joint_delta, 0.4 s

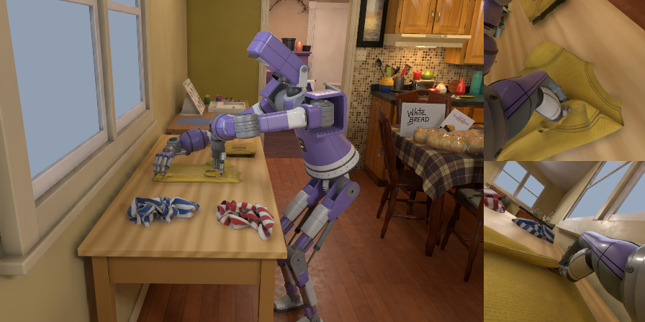R joints 74 34 -40 48 132 -55 -93, 657 -187 828, 34 55 -77, 42 64 64, 0, tips 16 44 121, 21 57 125, 4 55 123, -12 54 121. L joints 113 -1 -102 88 87 -66 -15, 389 -131 828, 11 41 -90, 24 87 43, 0, tips 16 -42 122, 21 -57 124, 4 -57 124, -12 -54 121. Torso joints 392. Base. Camera 957 1562 1450, -35 -89 -30, -93 36 2

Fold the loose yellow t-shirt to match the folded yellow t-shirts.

R504528478530474518540500t501508497i499491497m500499500 L469490532487476479499501t501490496i500508497m500502500r500500500 T501 B500500500
